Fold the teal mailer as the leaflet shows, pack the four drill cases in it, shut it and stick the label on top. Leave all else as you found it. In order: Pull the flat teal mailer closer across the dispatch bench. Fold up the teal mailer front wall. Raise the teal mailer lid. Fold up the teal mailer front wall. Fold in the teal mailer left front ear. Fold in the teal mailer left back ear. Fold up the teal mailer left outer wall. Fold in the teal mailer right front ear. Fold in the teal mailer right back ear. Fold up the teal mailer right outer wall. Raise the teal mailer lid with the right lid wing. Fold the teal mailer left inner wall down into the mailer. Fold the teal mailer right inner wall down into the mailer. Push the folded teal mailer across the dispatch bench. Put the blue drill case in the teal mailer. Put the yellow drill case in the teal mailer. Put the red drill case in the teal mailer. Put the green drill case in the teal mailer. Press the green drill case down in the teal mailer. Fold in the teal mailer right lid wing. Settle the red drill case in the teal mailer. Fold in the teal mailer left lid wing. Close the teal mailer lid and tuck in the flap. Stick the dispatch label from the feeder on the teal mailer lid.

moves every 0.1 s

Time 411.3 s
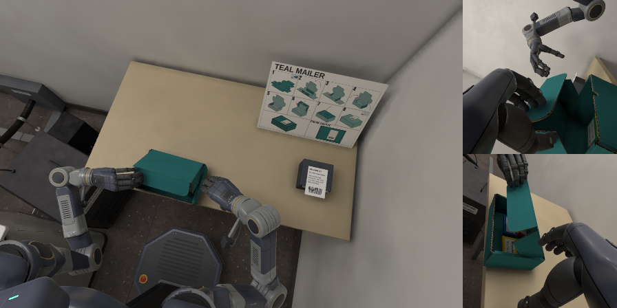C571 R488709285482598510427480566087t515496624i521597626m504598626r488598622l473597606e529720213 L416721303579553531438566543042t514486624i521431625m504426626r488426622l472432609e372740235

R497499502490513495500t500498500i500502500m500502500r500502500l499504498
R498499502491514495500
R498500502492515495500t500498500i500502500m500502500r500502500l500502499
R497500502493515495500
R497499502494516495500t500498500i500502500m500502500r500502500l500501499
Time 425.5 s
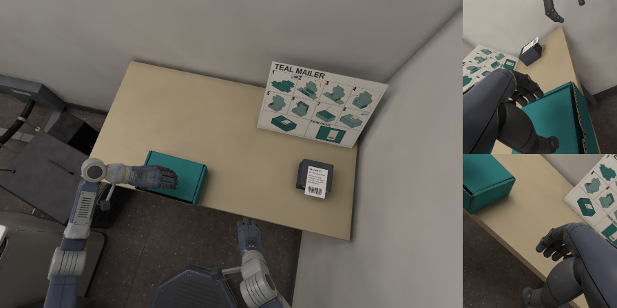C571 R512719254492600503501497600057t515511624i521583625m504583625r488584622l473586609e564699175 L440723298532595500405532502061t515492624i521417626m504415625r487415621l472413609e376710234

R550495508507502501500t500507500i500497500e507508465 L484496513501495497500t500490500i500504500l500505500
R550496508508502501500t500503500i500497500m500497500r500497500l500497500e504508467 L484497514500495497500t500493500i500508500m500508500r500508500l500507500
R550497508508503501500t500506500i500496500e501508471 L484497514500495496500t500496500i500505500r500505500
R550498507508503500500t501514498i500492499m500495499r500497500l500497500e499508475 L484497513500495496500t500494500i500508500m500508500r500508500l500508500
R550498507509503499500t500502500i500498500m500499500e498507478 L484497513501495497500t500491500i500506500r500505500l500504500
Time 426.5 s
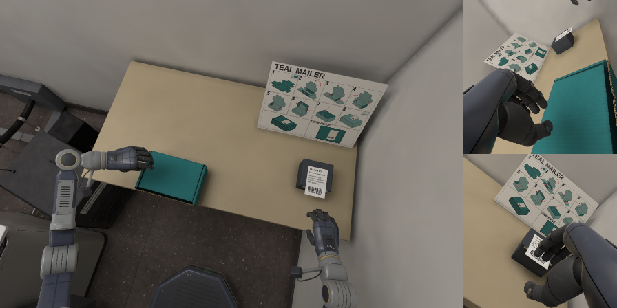C571 R569716265498593537511463592040t515519624i521574625m504575625r488575622l473577609e565707150 L423720314543590508412544485017t515469625i521437626m504437626r488436622l473434610e372705236

R549499508510505494500t500506500i500497500m500499500e498503499 L484497513500495497500t500496500i500506500m500506500r500505500l500506500
R545499507509505494500t500501500i500499500m500498500 L486497513501496497500t500496500i500506500m500506500r500505500l500506500
R527499503505503496500m500499500 L492498507t500495500i500507500m500506500r500505500l500506500
R508499500502501498500t500498500 L497499501500499500500t500495500i500507500m500506500r500505500l500506500
Lt500495500i500506500m500506500r500505500l500506500
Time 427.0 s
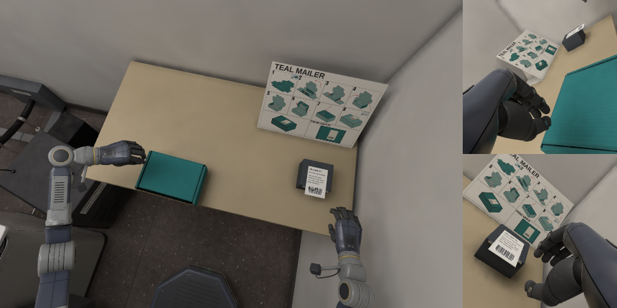C571 R585716268507588546513453587037t515521624i521572625m504573625r488573622l473575609e564708149 L418719319546588510414547480000t515462625i521447626m504447626r487444622l472444610e372702238

Lt500495500r500505500
Lt500495499i500504499m500502499r500505500
Lt501487495i499506497m500503498r500503500
R498499500 Lt502479491i499511495m501505497
Lt506461477i498523488m501510494
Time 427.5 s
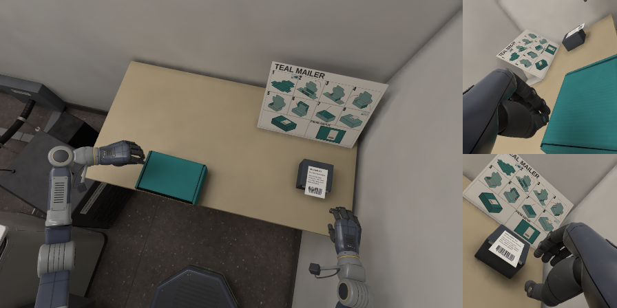C571 R584716268507588547513453587037t515521624i521572625m504573625r488573622l473575609e564708149 L418719319546588510414547480000t514456623i521449626m504451625r487449622l473447610e372702238

Lt507459473i498525486m501511493
Lt507462474
Lt507468479i497524488m502510495
Lt507466476i497526486m500511494
Lt506471482i497523489m501509495
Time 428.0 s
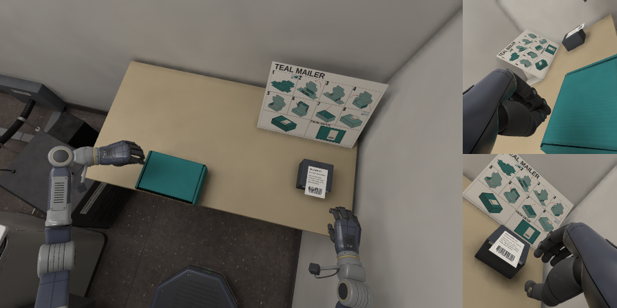C571 R584716268507588547513453587037t515521624i521572625m504573625r488573622l473575609e564708149 L418719319546588510414547480000t515451622i522448626m506451624r487449622l473447610e372702238

R499501499501500500500 Lt505474485i497520490m500508496
R497508500507498500500 Lt505469480i497524488m498509495
R495516501513495499500 Lt505474484i497522489m500508495
R496521502516494499500 Lt505482491i498516493m502504498
R496521502517495499500 Lt505478488i498518491m502506497
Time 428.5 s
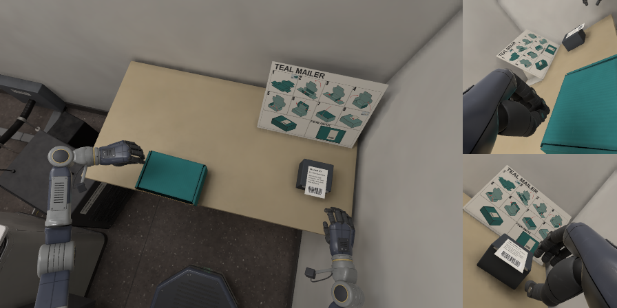C571 R583723270504577563507437577037t515521624i521572625m504573625r488573622l473575609e557717147 L418719319546588510414547480000t514451622i519446626m504451624r487449622l473447610e372702238

R496521502517495499500 Lt506471482i499524488m500509495
R496522503517494499500 Lt506472482
R496523506518494499500 Lt506472482
R495523510517495499500 Lt506476486i498520490m503507496
R496520521512497499500
